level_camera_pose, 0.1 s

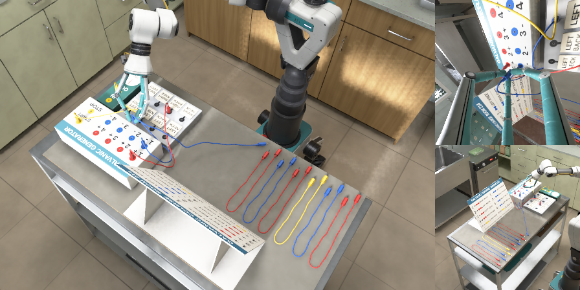R -256 958 724, -16 79 -60, 95 29 14, 11, tips 0 -9 198, 13 8 199, -9 6 198. Base. Camera 1157, 1 84 55, 100 -1 0
R436739431484579440595529514011t500500500i500500500m500500500 B500500500

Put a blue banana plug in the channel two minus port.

R430750431483576437594533513000t500514495i479487490m519487491
